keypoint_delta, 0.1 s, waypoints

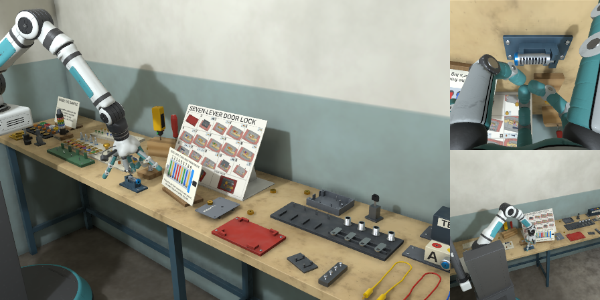R -376 672 1625, 18 96 19, 11 -21 97, 8, tips 0 -12 132, 111 -36 131, 7 10 132, -8 9 132, -113 -37 129. Base. Camera 750, -2 35 94, 100 5 0

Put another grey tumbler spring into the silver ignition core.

R499494507498499503497501495t500500500i502499498m499500500r500500500l500500500 B500500500
